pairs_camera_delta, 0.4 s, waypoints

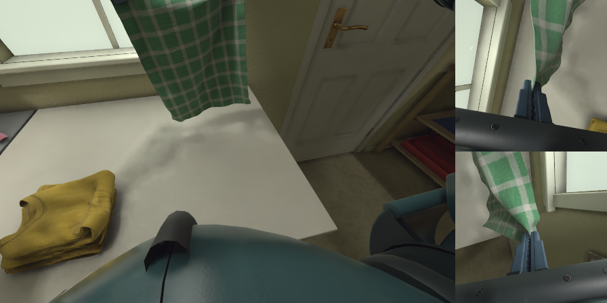R 23 -381 349, -18 19 96, -31 -94 13, 2. L -210 -302 330, 12 22 97, 23 94 -24, 2. Base. Head -14 48. Camera 1225, 0 -66 -75

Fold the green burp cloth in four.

R: position x=+1 y=-3 z=+24 rotation rx=-0.1 ry=+4.3 rz=+4.9 grip=-2 | L: position x=-19 y=-35 z=-2 rotation rx=+1.8 ry=-11.1 rz=+4.1 grip=-2 | base forward=+0 left=+0 turn_left=+0.0 | head pan=+0.4 tilt=-0.1
